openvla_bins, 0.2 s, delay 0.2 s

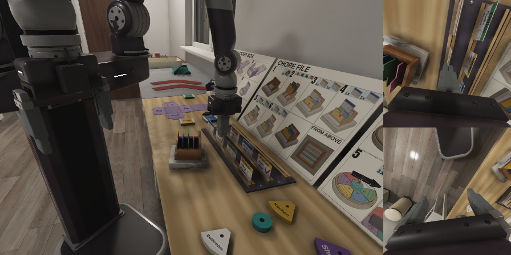R -193 8 349, 0 90 44, 62 -35 71, 94. L 101 15 678, 0 90 45, 96 -12 24, 0. Base. Camera 1140, 0 -90 -44

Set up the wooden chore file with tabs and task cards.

128 128 128 128 128 128 255 126 109 117 127 134 132 0 128 128 128
